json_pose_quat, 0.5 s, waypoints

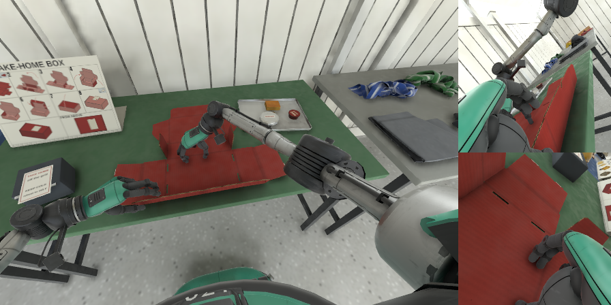R 553 20 17, 0 0 -100, -2 100 0, 54, tips 16 10 124, 24 80 125, 7 78 124, -10 41 61, -21 40 55. L 368 158 85, 21 -61 -76, -24 72 -65, 57, tips 14 -11 124, 23 -83 125, 6 -83 125, -10 -40 66, -21 -39 60. Base. Head -11 46. Camera 108 -16 560, 63 -14 -77, -20 -98 1
{"right": {"position": [0.553, 0.020, 0.017], "rotation": [0.002, -0.008, 1.000, 0.002], "gripper": 0.054, "thumb": [0.016, 0.010, 0.124], "index": [0.024, 0.080, 0.125], "middle": [0.007, 0.078, 0.124], "ring": [-0.010, 0.041, 0.061], "little": [-0.021, 0.040, 0.055]}, "left": {"position": [0.368, 0.158, 0.085], "rotation": [0.058, -0.153, 0.926, -0.340], "gripper": 0.057, "thumb": [0.014, -0.011, 0.124], "index": [0.023, -0.083, 0.125], "middle": [0.006, -0.083, 0.125], "ring": [-0.010, -0.040, 0.066], "little": [-0.021, -0.039, 0.060]}, "base": [0.000, 0.000, 0.000], "head": [-0.199, 0.800]}

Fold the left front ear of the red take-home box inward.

{"right": {"position": [0.551, 0.017, -0.003], "rotation": [-0.001, -0.009, 1.000, 0.004], "gripper": 0.039, "thumb": [0.015, 0.017, 0.124], "index": [0.024, 0.079, 0.125], "middle": [0.007, 0.078, 0.125]}, "left": {"position": [0.373, 0.157, 0.083], "rotation": [0.055, -0.153, 0.926, -0.340], "thumb": [0.015, -0.011, 0.124], "index": [0.024, -0.083, 0.125]}}
